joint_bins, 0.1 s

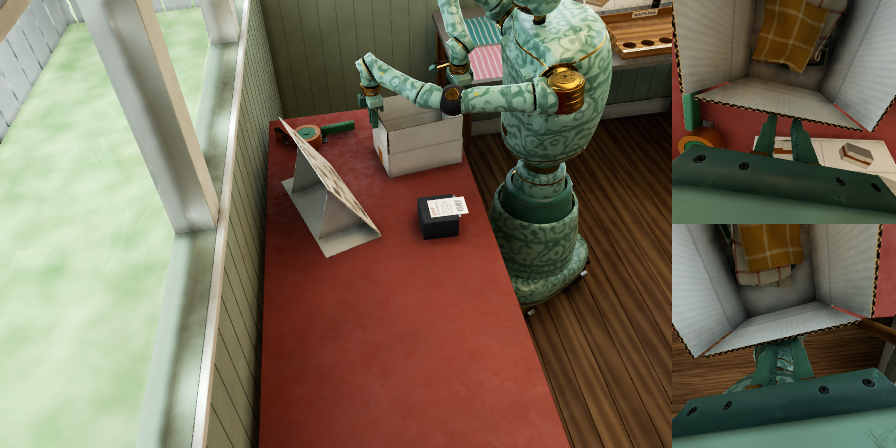R joints 143 13 -123 134 128 -57 106, 308 -63 186, 1 0 -100, 14 -99 0, 20. L joints 91 -11 -59 38 104 -128 -83, 605 -16 182, 0 0 -100, -14 99 0, 21. Torso joints 293. Base. Camera 749 1659 1353, 2 -72 -70, -99 8 -11

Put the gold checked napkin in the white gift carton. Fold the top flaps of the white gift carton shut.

127 128 128 127 128 128 127 46 127 130 128 133 129 127 131 48 128 128 128 128
